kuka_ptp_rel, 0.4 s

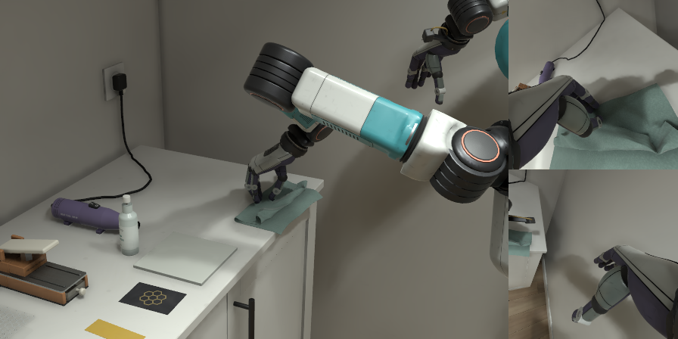R joints 155 18 -119 116 -79 62 -91, 450 19 1117, 0 0 -100, 100 0 0, 93, tips 15 -10 122, 21 103 119, 4 105 123, -13 105 119, -28 101 98. L joints -50 131 35 109 66 -73 124, 539 357 875, 1 0 -100, -47 -88 0, 14, tips 15 -33 122, 21 -63 123, 4 -62 123, -13 -63 120, -28 -65 108. Torso joints 327. Camera -820 885 1565, 86 -32 -39, -34 -94 1

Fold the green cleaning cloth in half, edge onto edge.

R: PTP_REL {A1 0.04, A2 0.10, A3 -0.04, A4 0.04, A5 -0.02, A6 0.06, A7 0.03}
L: PTP_REL {A1 1.06, A2 0.29, A3 0.09, A4 6.38, A5 0.56, A6 -4.02, A7 7.15}
L: GRIP(18.4)
L: SET_thumb({thumb_x -0.2, thumb_y 1.1, thumb_z 0.1})
